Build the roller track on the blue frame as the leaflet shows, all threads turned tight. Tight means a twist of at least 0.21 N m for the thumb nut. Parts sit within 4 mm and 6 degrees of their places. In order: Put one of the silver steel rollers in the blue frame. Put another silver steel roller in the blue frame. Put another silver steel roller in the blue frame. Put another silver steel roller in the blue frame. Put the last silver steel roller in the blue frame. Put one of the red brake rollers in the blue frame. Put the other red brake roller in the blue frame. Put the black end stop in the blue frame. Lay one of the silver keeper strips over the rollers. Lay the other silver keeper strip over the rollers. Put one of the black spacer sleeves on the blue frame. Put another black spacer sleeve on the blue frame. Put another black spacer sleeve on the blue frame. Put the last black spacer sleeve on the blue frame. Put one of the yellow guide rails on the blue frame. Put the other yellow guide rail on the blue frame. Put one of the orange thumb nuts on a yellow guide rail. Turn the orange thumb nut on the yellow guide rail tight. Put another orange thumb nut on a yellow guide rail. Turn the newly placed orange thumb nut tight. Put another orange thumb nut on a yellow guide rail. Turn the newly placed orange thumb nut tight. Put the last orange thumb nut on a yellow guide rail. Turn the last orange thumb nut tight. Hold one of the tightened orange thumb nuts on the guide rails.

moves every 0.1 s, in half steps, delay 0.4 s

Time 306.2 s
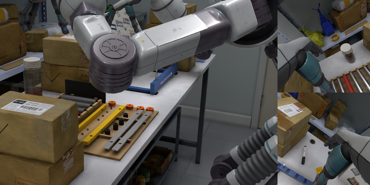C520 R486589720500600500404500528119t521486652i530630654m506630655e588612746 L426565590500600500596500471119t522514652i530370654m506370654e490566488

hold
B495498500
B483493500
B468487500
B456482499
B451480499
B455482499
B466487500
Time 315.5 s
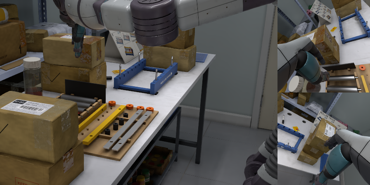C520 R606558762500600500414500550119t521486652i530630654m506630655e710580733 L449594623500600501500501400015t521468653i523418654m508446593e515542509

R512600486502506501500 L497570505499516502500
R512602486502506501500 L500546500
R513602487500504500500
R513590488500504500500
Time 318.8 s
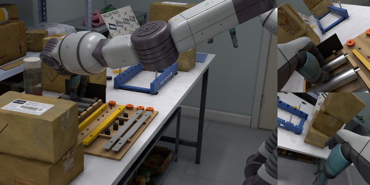C520 R615610756500600500419500559119t521486652i530630654m506630655e725600687 L448641625503600508467508406013t521466653i523420655m508446593e517564529

L500500500m500500496
L500488500
L500474500m500500496
L500460500
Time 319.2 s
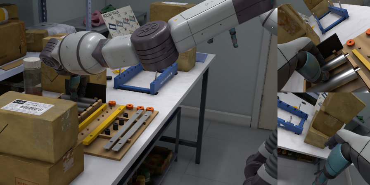C520 R615610756500600500419500559119t521486652i530630654m506630655e725600687 L448641625503600508467508406012t522465653i524421655m508446590e517564529

L502446501500500500500m500500496e491472482
L502426501497500501500
L511410505495500502500t502484496m500500496
L532406512490500502500
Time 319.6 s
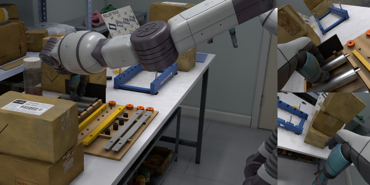C520 R615610756500600500419500559119t521486652i530630654m506630655e725600687 L448640625503600508467509406012t521466653i523421655m508445586e517563528

L559424521487500503500m500499497
L582446528484502505500e498464465
L600474533484502505500e498474472
L605484540484502505500e498480486
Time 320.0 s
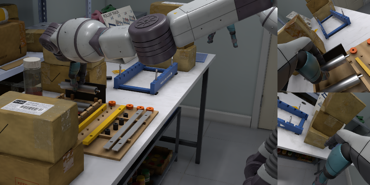C520 R615610756500600500419500559119t521486652i530630654m506630655e725600687 L448625625502600506467506406012t521466653i523421655m508445581e515557523

L603494545484500505500e496488504
L596496558482500504500e487488525
L587502571482500504500e481492551
L576502584482502504500e477494576
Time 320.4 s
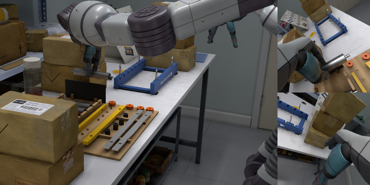C520 R615610756500600500419500559119t521486652i530630654m506630655e725600687 L463614630498600496466495406012t521465653i523421655m508444579e515550517

L564498595484502505500e474492595
L555496600484502505500e477490607
L551498602484500505500e480490615
L546488604486500506500e487486619
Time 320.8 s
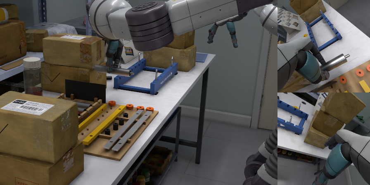C520 R615610756500600500419500559119t521486652i530630654m506630655e725600687 L483614640494598483467482407012t521465653i523421655m508444579e512548521

L547500602487500504500e494492618
L542508598488502505500e500496614
L534524578492502503500e507506591
L523536548
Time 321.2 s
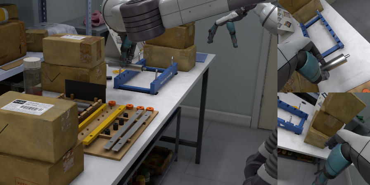C520 R615610756500600500419500559119t521486652i530630654m506630655e725600687 L496613662489595470467468411012t521465653i523421655m508444579e507545548

L510532521
L503518504502500501500
hold
hold
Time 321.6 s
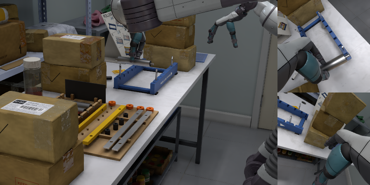C520 R615611757500600500419500559119t521486652i530630654m506630655e725600687 L504616680487592463467461414012t521465653i523421655m508444579e508546567

hold
L501518498
L502538496500498500500
L503560495
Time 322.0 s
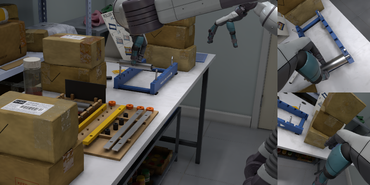C520 R615610756500600500419500559119t521486652i530630654m506630655e725600687 L505619681486592464467461414012t521465653i523421655m508444579e509547568

L502562496
L503556499e509522505
L502540501
L500526500
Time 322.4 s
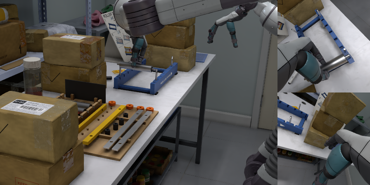C520 R615611756500600500419500559119t521486652i530630654m506630655e725600687 L505624681487592464468461414012t521465653i523421655m508444579e510551568

L500522500
L500518500
L500516500
hold
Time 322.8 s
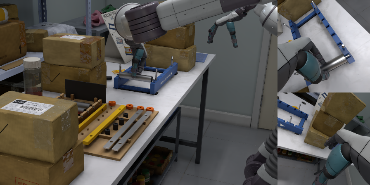C520 R615610756500600500419500559119t521486652i530630654m506630655e725600687 L505634681487592463468461414012t521465653i523421655m508444579e511554568

L500504500
hold
hold
Lt502488497i502511497
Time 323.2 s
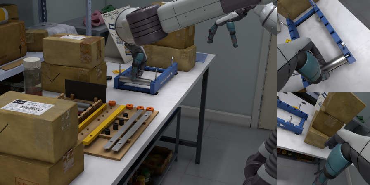C520 R615610756500600500419500559119t521486652i530630654m506630655e725600687 L505638681487592464468461414012t521465653i523421655m508444579e513556569

Lt501496499i501504499
Lt500501500i500499500
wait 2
Lt500501500i500499500
Lt500503500i499497500
Lt500503500i499496500
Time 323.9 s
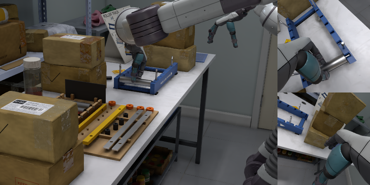C520 R615610756500600500419500559119t521486652i530630654m506630655e725600687 L505638681486592464468461414014t521467653i524421655m508444579e513557569

hold
Lt501500500m500501506
L500498500t500498500m500502509
L502484505m500501511
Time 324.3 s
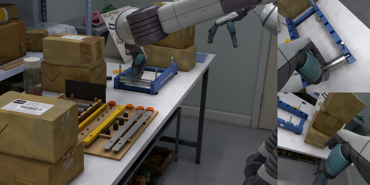C520 R615610756500600500419500559119t521486652i530630654m506630655e725600687 L505638681486592464468461414017t521469653i523419655m508444579e513557569

L504464511
L497440505502498501500m500499505
L488430489503498499500e483466476
L465438458508500497500m500500502e482468444
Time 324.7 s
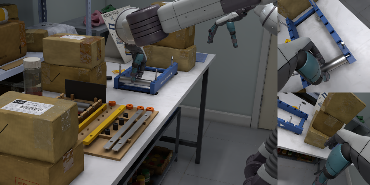C520 R615610756500600500419500559119t521486652i530630654m506630655e725600687 L505638681487592464468461414018t522469653i522415655m508446585e512556569

L449456429509500496500m500500502
L433468410512500495500
L433472407513500493500
L433474407513500493500
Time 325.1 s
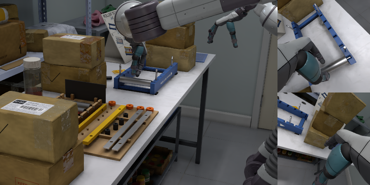C520 R615611757500600500419500559119t521486652i530630654m506630655e725600687 L504628681486593465469462413018t521468653i522415655m509446591e510552567

L433474410513498496500e505490406
L433478412513498496500e509490412
L430482413513500496500e511494420
L425488413514500494500e515500431
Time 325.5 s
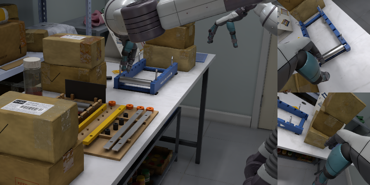C520 R615610756500600500419500559119t521486652i530630654m506630655e725600687 L493620665489596472467470410018t521468653i522415655m509446593e509549548

L422492415514500494500e515502440
L419494416513500496500e514502451
L420498419512500495500e513504462
L419500421512498495500e511504470
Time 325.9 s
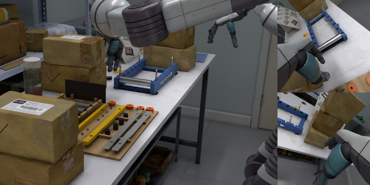C520 R615610756500600500419500559119t521486652i530630654m506630655e725600687 L479615648493598482467480408018t521468653i522415655m509446593e510548530

L421504422511498496500e508504479
L424516425510500498500e505508489
L431526433508500497500e504510500
L454542454
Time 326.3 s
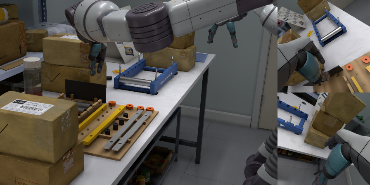C520 R615610756500600500419500559119t521486652i530630654m506630655e725600687 L463614631497600492466491406018t521468653i522415655m509446593e513549519

L476544477
L492528494
hold
hold
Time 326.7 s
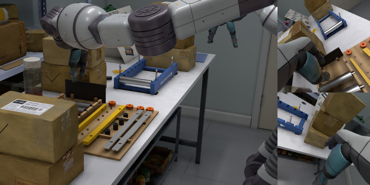C520 R615610756500600500419500559119t521486652i530630654m506630655e725600687 L446618615500600500467500406018t521468653i522415655m509446593e515551517

R500500500
L500506500i500501500
L500524500
L500546500
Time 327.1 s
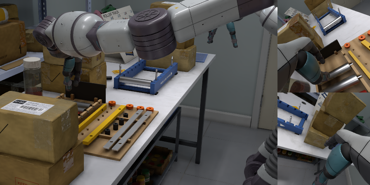C520 R615610756500600500419500559119t521486652i530630654m506630655e725600687 L444623614500600500467500406018t521468653i522415655m509446593e515553519

L498564499
L498568499
L498554499e504518513
L500536500e503510508
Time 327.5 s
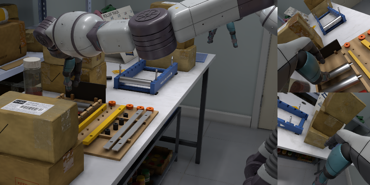C520 R615610756500600500419500559119t521486652i530630654m506630655e725600687 L444626613500600500467500406017t521468653i523416655m509446593e516555520

L498518499e500504504
L500518500e503506504
L500516500e503506504
L500514500e503506504
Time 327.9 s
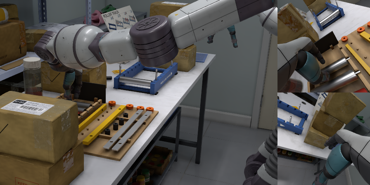C520 R615610756500600500419500559119t521486652i530630654m506630655e725600687 L444638613500600500467500406017t521468653i523416655m509446593e516559523

L500510500e503504504
hold
hold
hold
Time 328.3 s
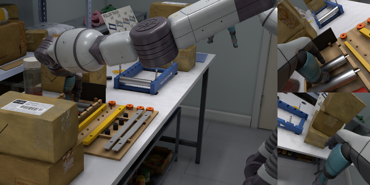C520 R615610756500600500419500559119t521486652i530630654m506630655e725600687 L444641613500600500467500406017t521468653i523416655m509446593e517560524

hold
Lt500501500i500504500
Li501507500
hold
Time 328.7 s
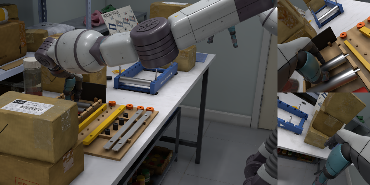C520 R615610756500600500419500559119t521486652i530630654m506630655e725600687 L444642614500600499467499406016t521467653i523416655m509446593e517560524

hold
Lt501496499i501506498m500500499
Lt501489498i502511497m500500496
Lt501484496i502516495
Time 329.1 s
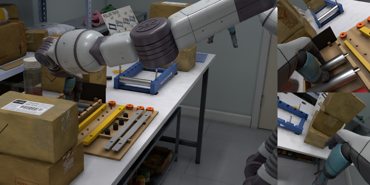C520 R615610756500600500419500559119t521486652i530630654m506630655e725600687 L444642613500600499467499406014t521466653i523420655m509446593e517560524

Lm500500496
L500496500i502516495m500500496
L500484500m500500496
L500470500m500500496
L500458500
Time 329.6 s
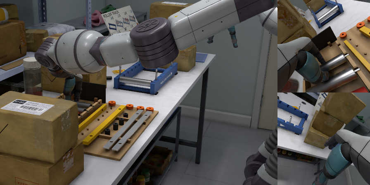C520 R615610756500600500419500559119t521486652i530630654m506630655e725600687 L444642613500600500467500406012t521465653i523421655m509446590e517561524

L500448500t502485496m500500496
L502426501e493466478
L512408508497502501500m500500496e492458471
L536406523e495458466
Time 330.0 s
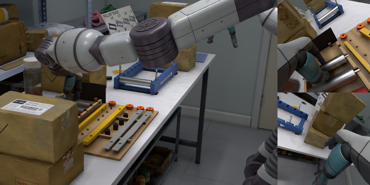C520 R615610756500600500419500559119t521486652i530630654m506630655e725600687 L444640613500600500467500406012t521465653i523421655m509445585e517560523

L561422538496500500500m500499497
L582446551496500500500
L596470558495500502500
L603488561495502502500
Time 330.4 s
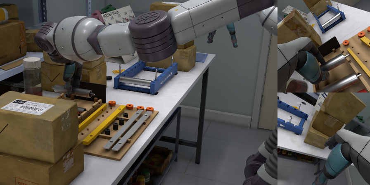C520 R615610756500600500419500559119t521486652i530630654m506630655e725600687 L444625614499600499467499406012t521465653i523421655m509445581e515553519

L600486564495502502500e498494499
L598488568496502500500e493492514
L593492574496500500500
L583494585493500501500
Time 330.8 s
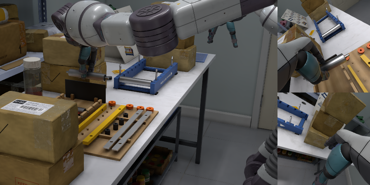C520 R615611756500600500419500559119t521486652i530630654m506630655e725600687 L463614624497600495466494406012t521465653i523421655m509444579e516550513

L572498597493500501500
L561498605495502502500e478502583
L556502607495502502500e479500590
L550498609495500502500e482500596
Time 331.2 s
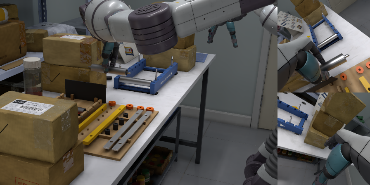C520 R615610756500600500419500559119t521486652i530630654m506630655e725600687 L480612636496600491466491407012t521465653i523421655m509444578e515549515

L550500609495500502500e486502603
L548498609496500503500e490500605
L550504609496502503500e496502606
L548512605e504506603
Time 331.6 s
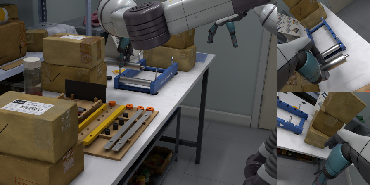C520 R615610756500600500419500559119t521486652i530630654m506630655e725600687 L493612656495599487465485407012t521465653i523421655m509444578e511549531

L541522592497500501500e507510591
L527536561e510518564
L516542531e511522532
L504524509
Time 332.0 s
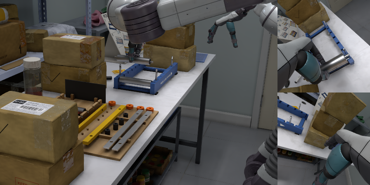C520 R615610756500600500419500559119t521486652i530630654m506630655e725600687 L503612678493598483465481408012t521465653i523421655m509444578e509550553

hold
hold
L500498500
L500504500
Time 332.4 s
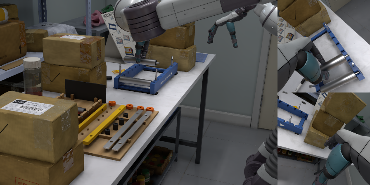C520 R615611757500600500419500559119t521486652i530630654m506630655e725600687 L510618692493598481465479408012t521465653i523421655m509444578e511552567

L498522499
L497542496
L497556496
L499558497
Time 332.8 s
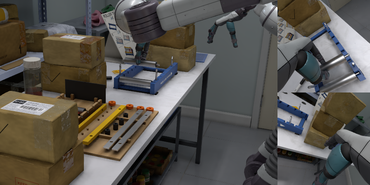C520 R615610756500600500419500559119t521486652i530630654m506630655e725600687 L510620692493598481465480408012t521465653i523421655m509444578e511553567

L499552497
L498538499
L500524500e502506501
L501518498e502502501
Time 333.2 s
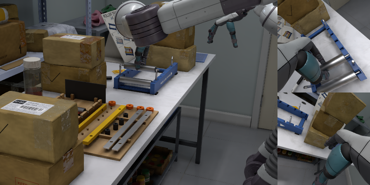C520 R615610756500600500419500559119t521486652i530630654m506630655e725600687 L509627692493598481465480408012t521465653i523421655m509444578e512557567

L500516500e502504501
L500516500
hold
hold
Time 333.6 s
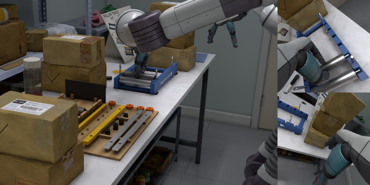C520 R615610756500600500419500559119t521486652i530630654m506630655e725600687 L509636692493598481465480408012t521465653i523421655m509444578e514561568

hold
L501502498t502490498i502510498
Lt500498500i500502500
Lt500501500i500499500
